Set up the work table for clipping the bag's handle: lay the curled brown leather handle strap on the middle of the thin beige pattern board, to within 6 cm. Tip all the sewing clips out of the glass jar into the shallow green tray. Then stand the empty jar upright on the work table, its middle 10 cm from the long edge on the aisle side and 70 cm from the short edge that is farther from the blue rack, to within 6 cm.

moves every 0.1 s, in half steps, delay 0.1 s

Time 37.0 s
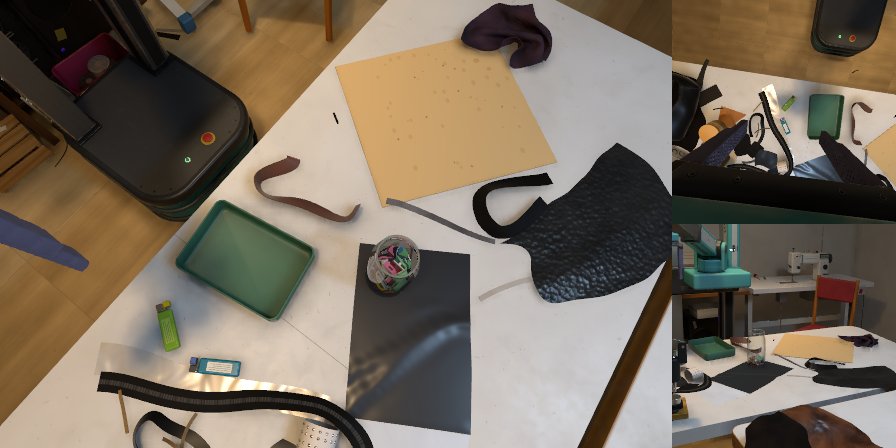C571 R429589259500600500560500580128e420526281

hold
R510510513
R525524532500498500500
R540538553500496500500
R549546565500492500487
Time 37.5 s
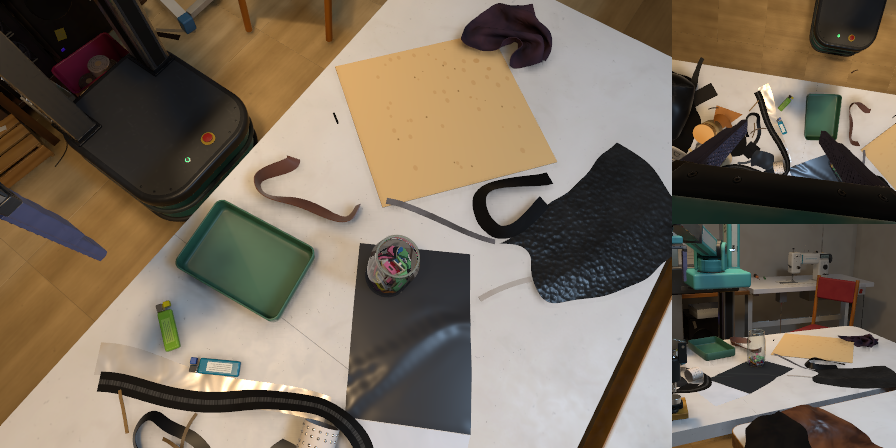C571 R432593263500600500559500581128e422528284

R555552571500486500500
R556554572500482500485
R558552573500482500500
R556552572500480500484
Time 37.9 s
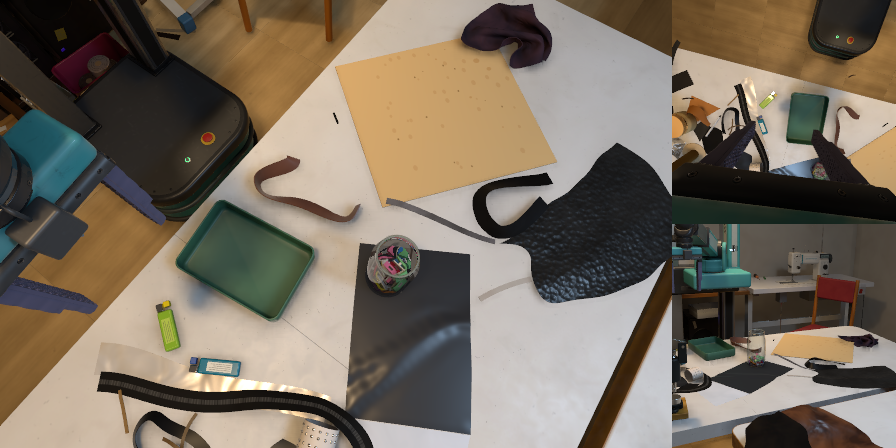C571 R444604278500600500550500586100e431538298

R556554572501480498500
R556552572501480498485
R555552574500480500500
R555552574500480500485
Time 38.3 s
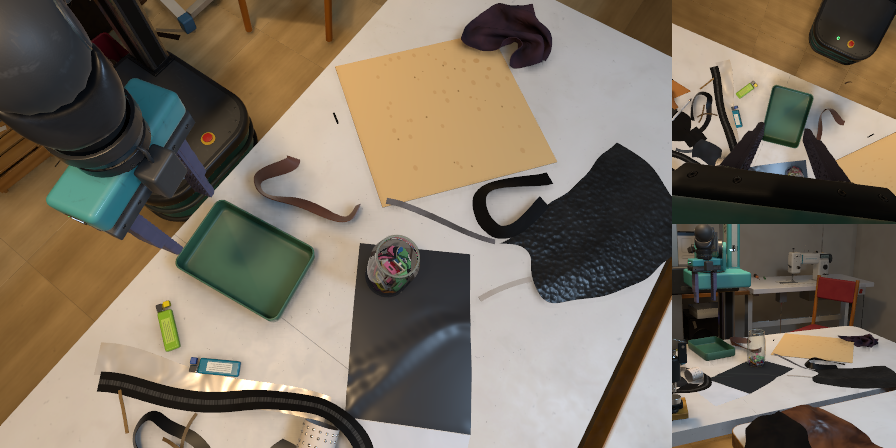C571 R456615294500600500537500593069e441548313

R555556571502480501500
R554560569503480499491
R552564565501482498500
R547570562500486500500
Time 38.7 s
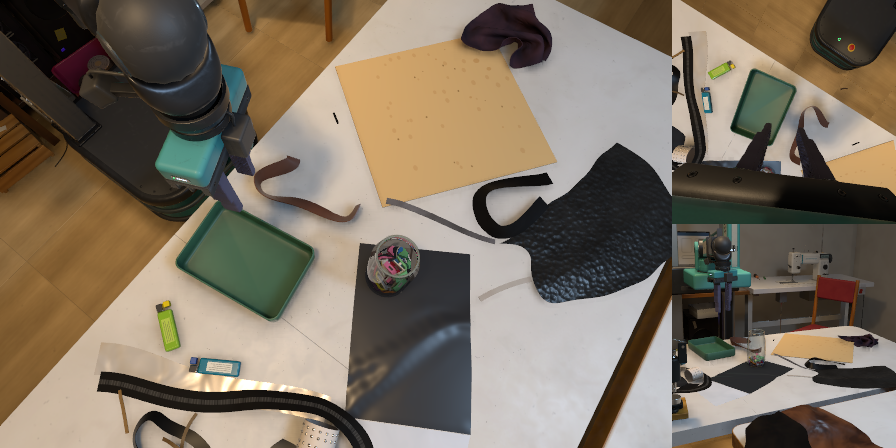C571 R468628309500600500523500597045e451559326

R540578553500490500500
R531584540
R519576523501498498500
R508562510
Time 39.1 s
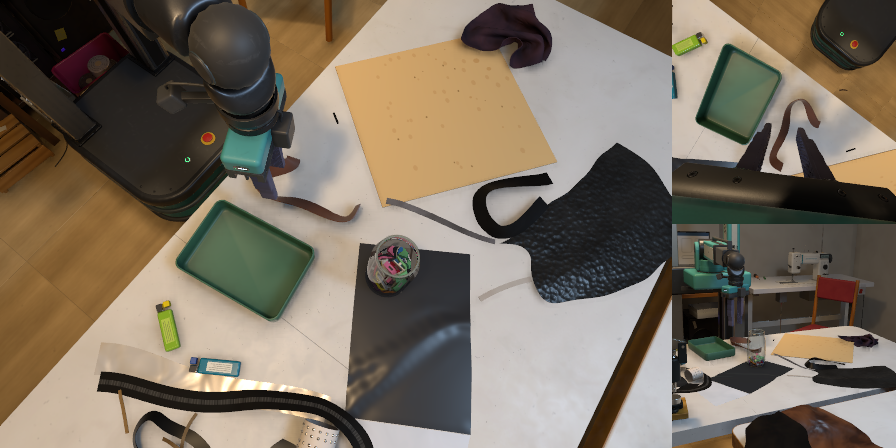C571 R475645319499600500517500599045e458573337

R501540503
R500516500
hold
R500500500
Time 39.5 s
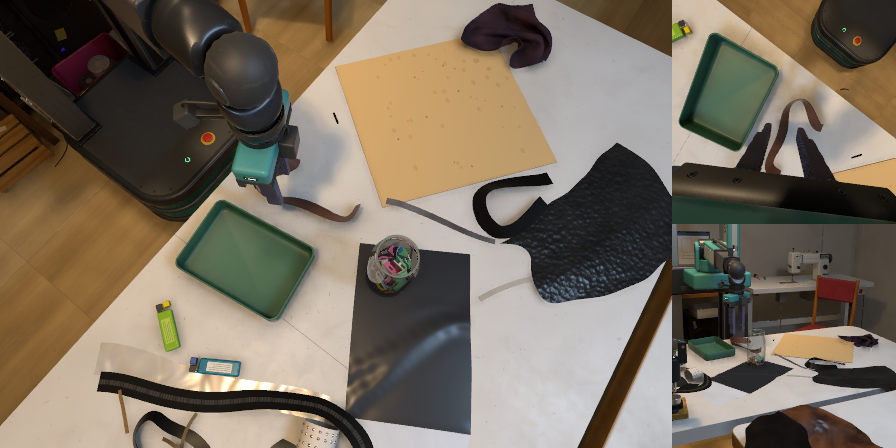C571 R476652320500600500517500599045e458581338

hold
R499512502
R497528501
R497546501500502500500
R497556501
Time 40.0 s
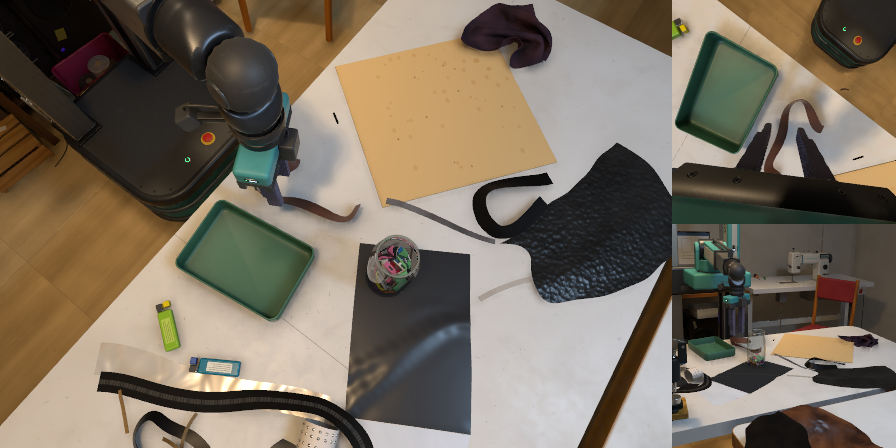C571 R476655320500600500517500599045e458583338

R499552502
R500540500
R500526500
hold
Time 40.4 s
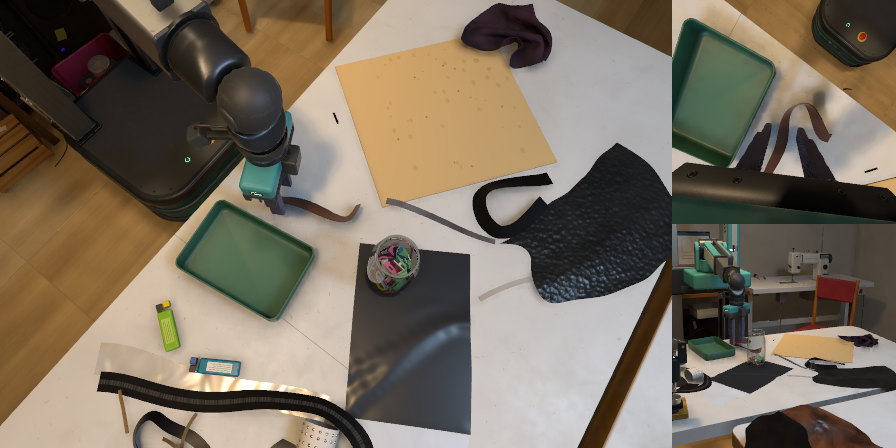C571 R475665320500600500518500598045e458592338

R500502500
R500500500500500500460
R500500500500500500460
R500500500500500500460
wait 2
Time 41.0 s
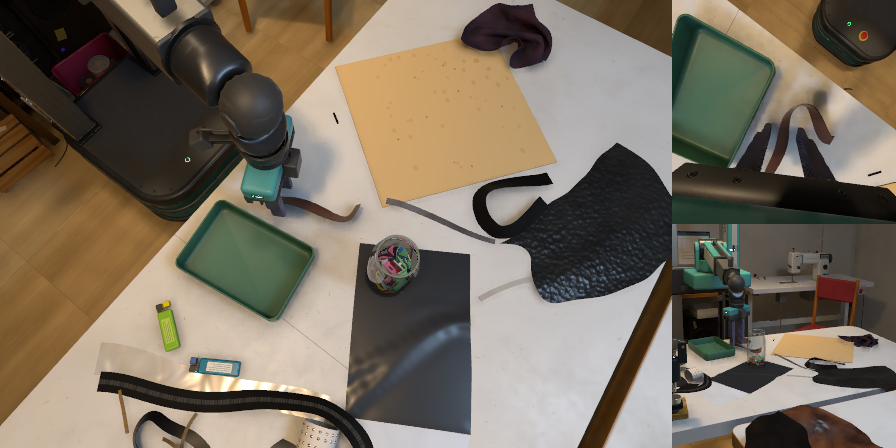C571 R475667320500600500518500598044e458593338

R500500500500500500465
hold
hold
hold
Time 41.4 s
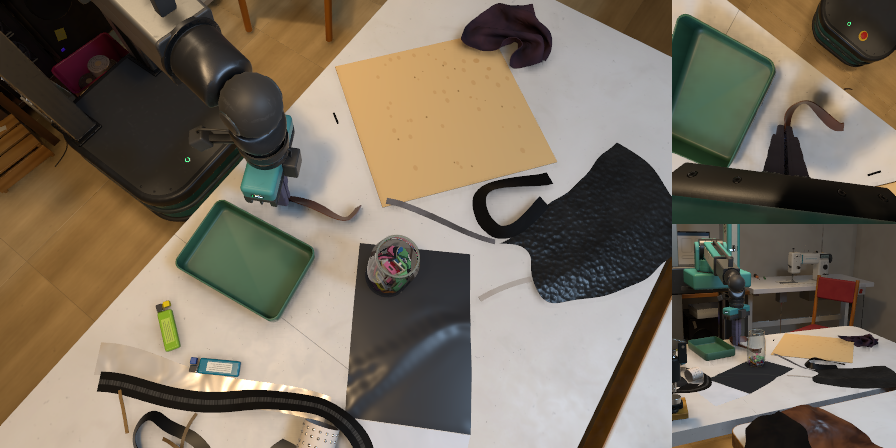C571 R475667320500600500518500598002e458593338

hold
hold
hold
R500470500
R500436500
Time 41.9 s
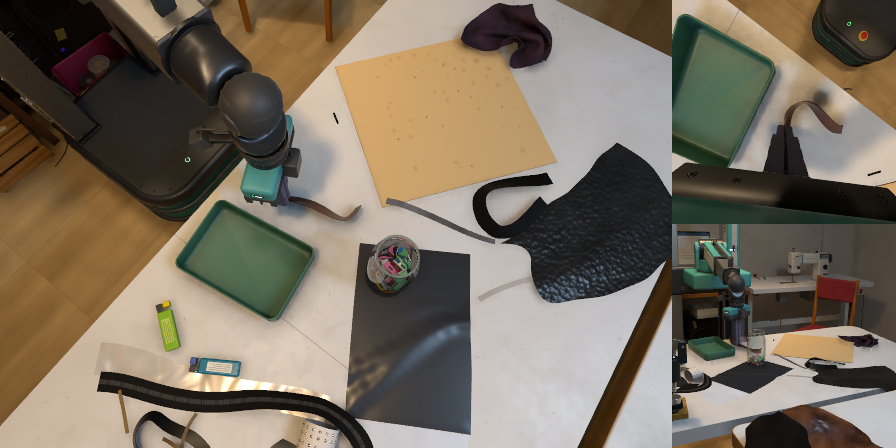C571 R475667320500600500518500598002e458593338

R505410503
R515400509
R539406521500494500500
R560424532500486500500
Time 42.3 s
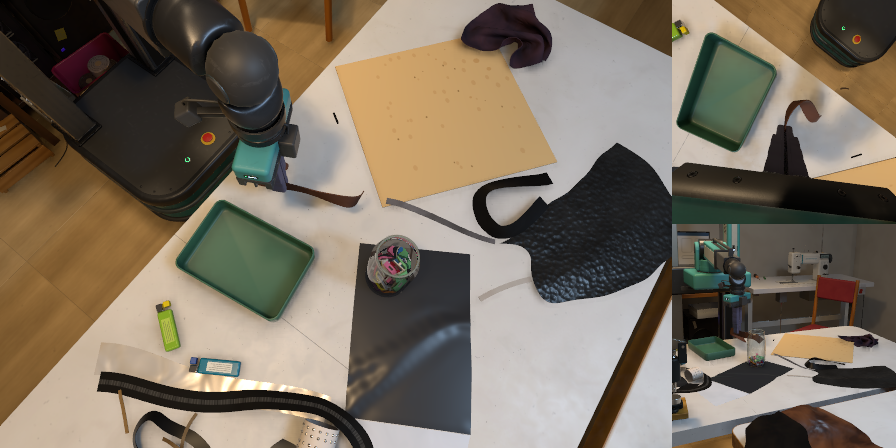C571 R477650321500600500518500598002e459579339

R579452544502476501500
R588478547502468501500
R590494548500462500500
R589498550501462498500
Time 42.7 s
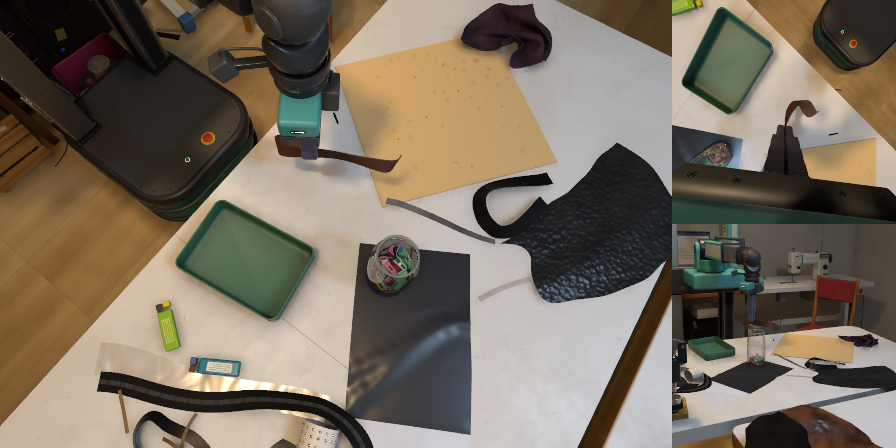C571 R492638330499600500502500600002e473569345

R587500549501462498500
R588502547501462498500
R588502547500462500500
R587500549500462500500
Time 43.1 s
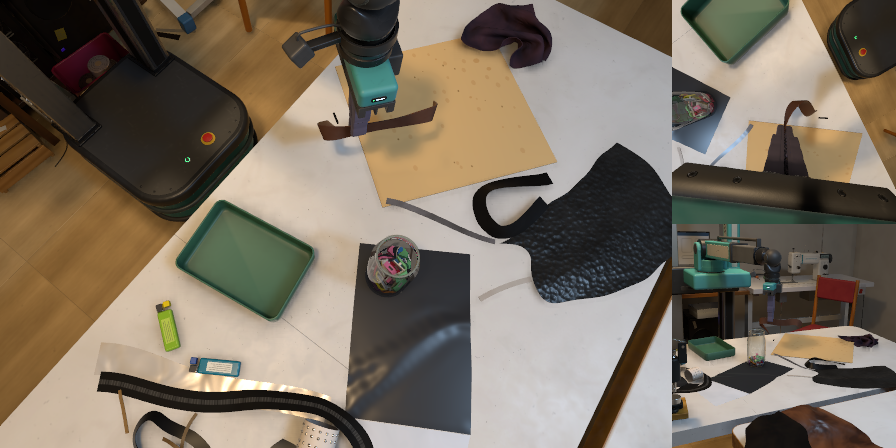C571 R511638340499600500474500596002e490569353

R587500549501460498500
R588502547501462498500
R592508549501468498500
R591518551499474497500
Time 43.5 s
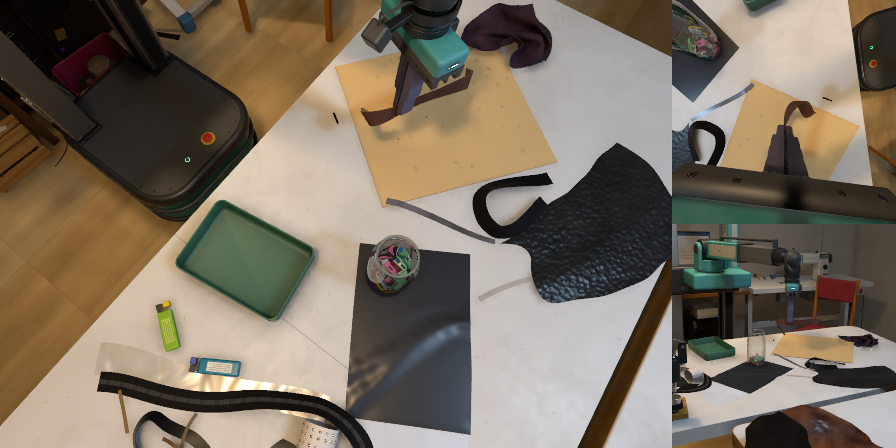C571 R530638350499600500448500585002e508569362

R580544545499482497500
R565570535500492500500
R541586521
R519588512
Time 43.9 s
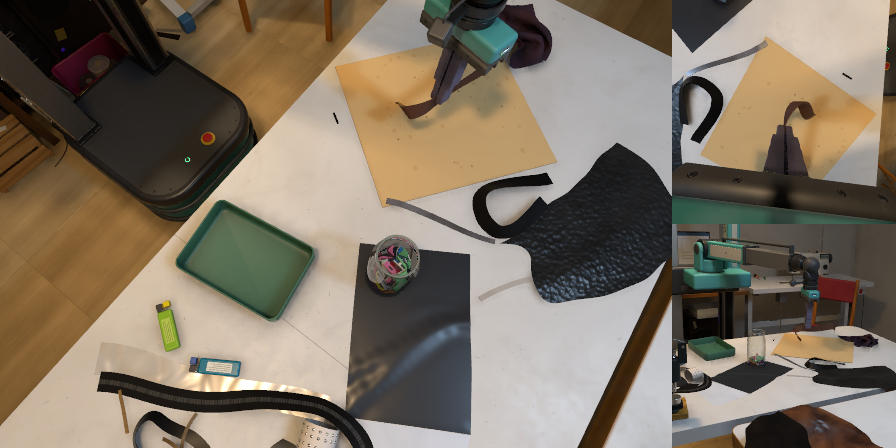C571 R547647360499600500437500577002e524577369

R505572503
R500552500
R498530499
hold
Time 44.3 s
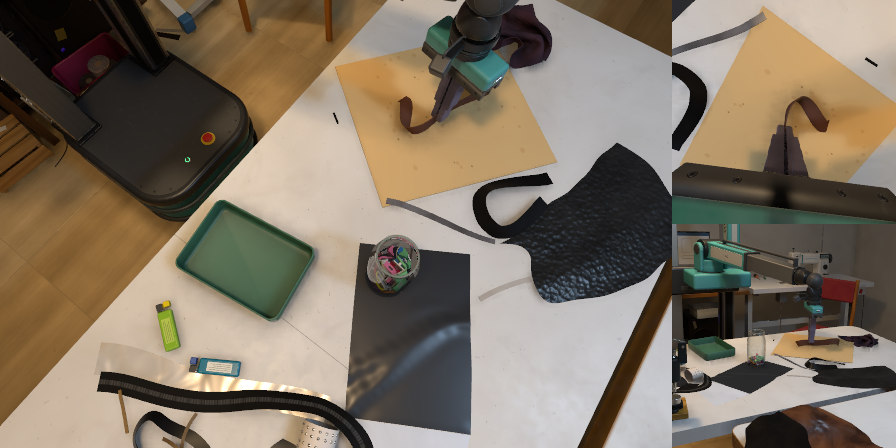C571 R549663361500600500437500577002e527591371

hold
hold
hold
hold
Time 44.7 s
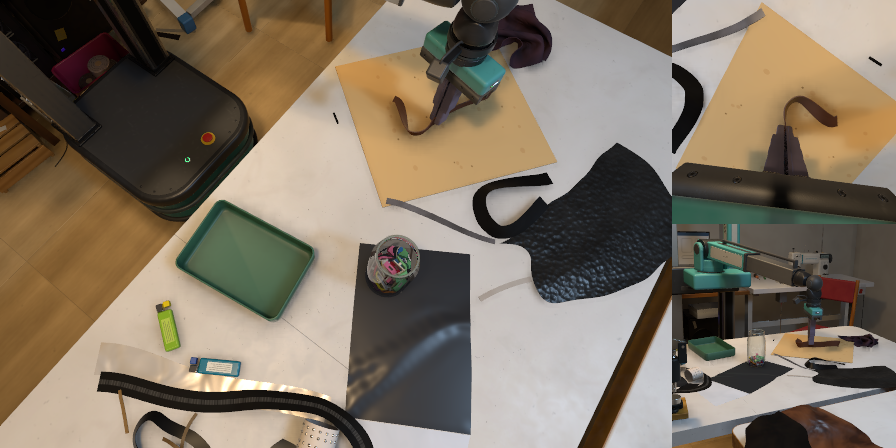C571 R549664361500600500437500577002e526592371

hold
hold
R500500500500498500537
hold
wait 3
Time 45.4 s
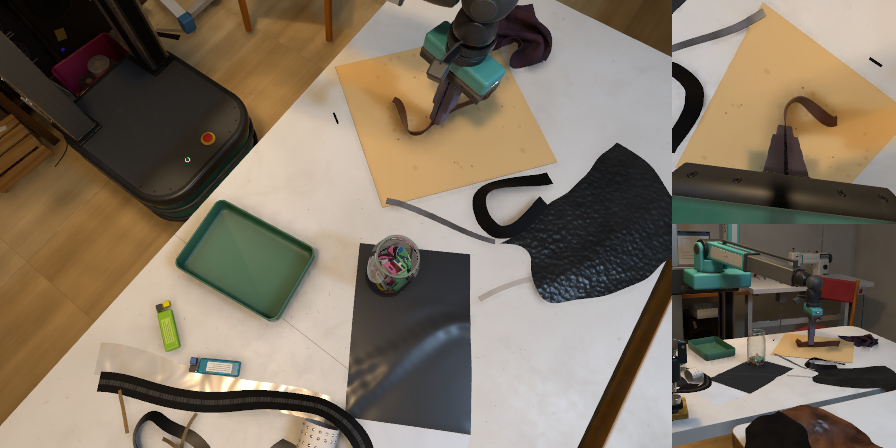C571 R549664361500600500436500577007e526592371

hold
hold
hold
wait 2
R499468497
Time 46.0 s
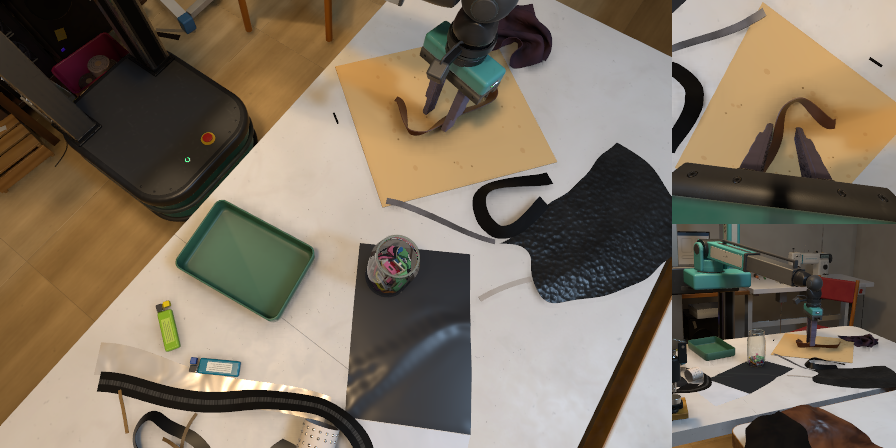C571 R549664361500600500436500577039e526592371

R497438493497500501500
R486428477490494505500
R477440460478488512507
R475460452472484515500
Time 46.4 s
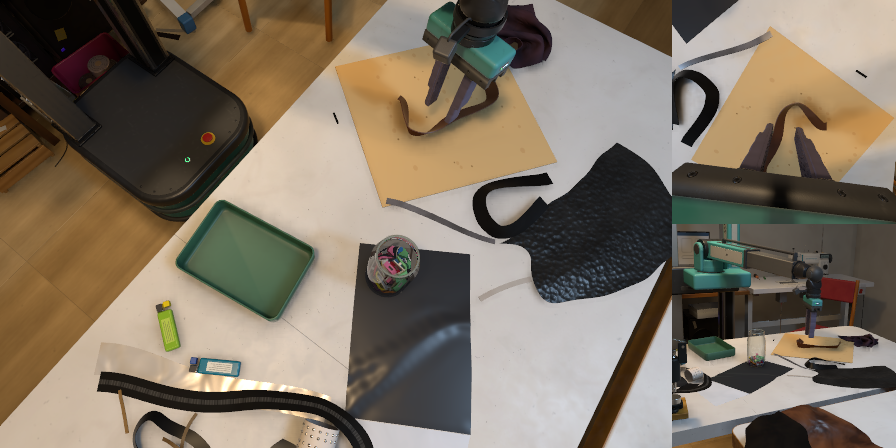C571 R547653358497600495434502575039e526583371

R475478449469482516521
R473490448468482518500
R473494448468482518534
R473496448469482516500
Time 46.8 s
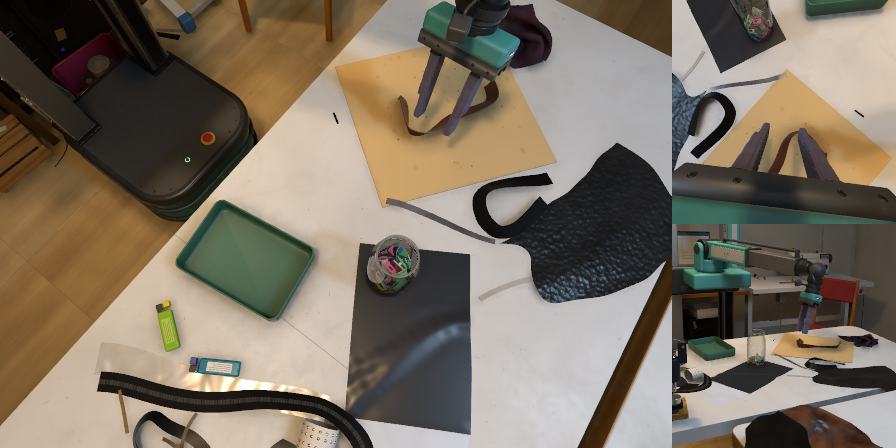C571 R542648347488595472424509564062e527580375

R474496447469482516515
R476494448468484518500
R476492448468484518513
R475494449469482516500
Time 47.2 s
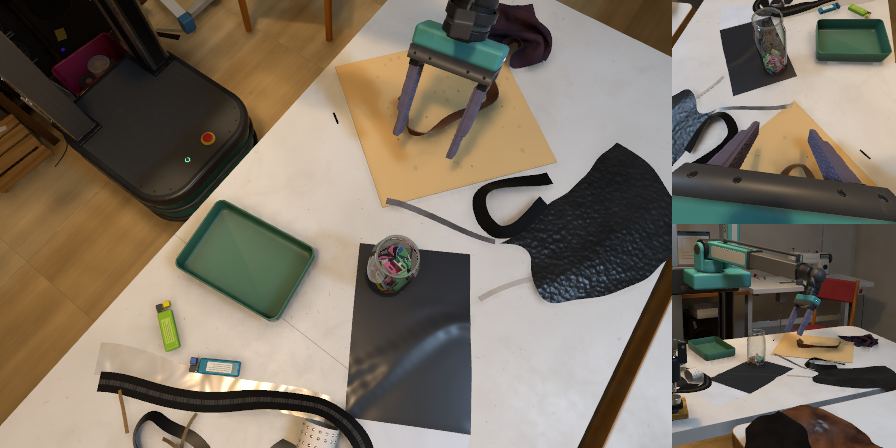C571 R536647336481584449415513552097e526586379

R475494449469482516514
R477492450469482516500
R479492450469482516513
R478492451468484518500
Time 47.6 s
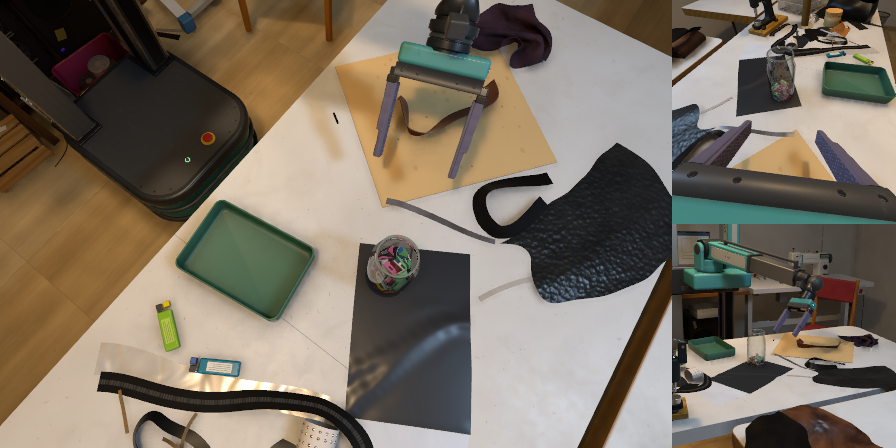C571 R531646325480568429408512537124e522594382

R478492451468484518500
R481494451469482516500
R481496451469482516500
R482498449469484516500
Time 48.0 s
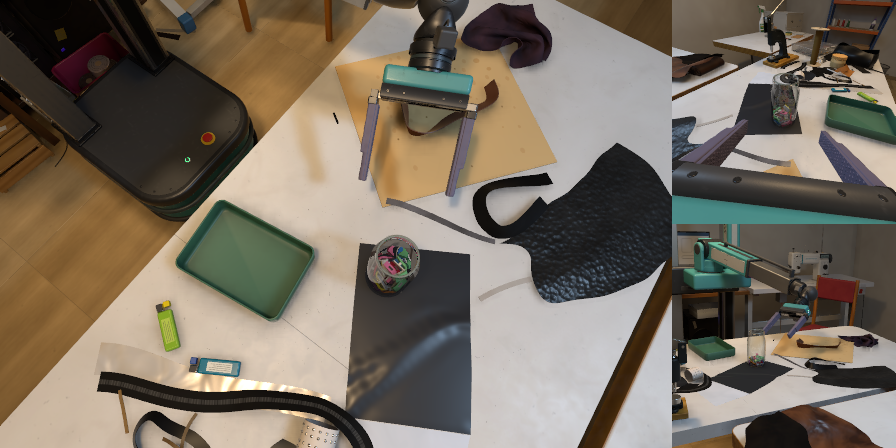C571 R527644314483547413403507522127e516605383

R485504448472484515500
R487512449481488512500
R491518454490494505500
R496514472
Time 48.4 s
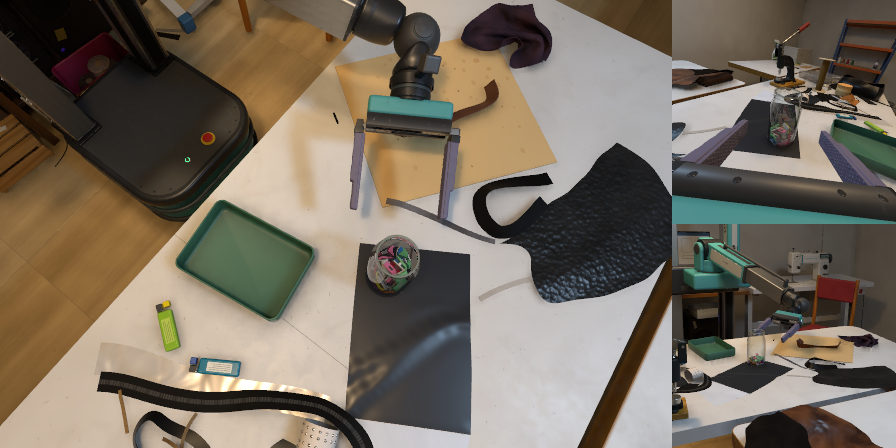C571 R523646303488530405401500512127e509617380

R497506489
R498500499500500500500
hold
R499500497
R498506480
